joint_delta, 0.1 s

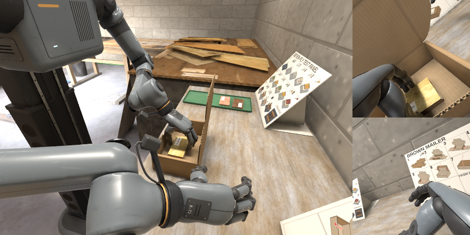R joints 11 60 -33 104 77 -13 50, 605 -208 154, 20 86 -47, 98 -22 0, 70, tips 17 4 124, 28 90 125, 6 90 125, -16 90 121. L joints 19 28 -67 106 -8 -76 76, 461 6 31, 1 0 -100, -100 1 -1, 54, tips 16 -8 123, 26 -78 125, 6 -78 125, -14 -42 56. Torso joints 735. Base. Camera 572 -460 454, -22 82 -53, 96 26 0

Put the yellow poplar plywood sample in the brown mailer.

R500500500500499500501499t500500500i500500500m500500500r500500500 L501501503510502492496503t500502500i500498500m500498500r500500500 B500500500
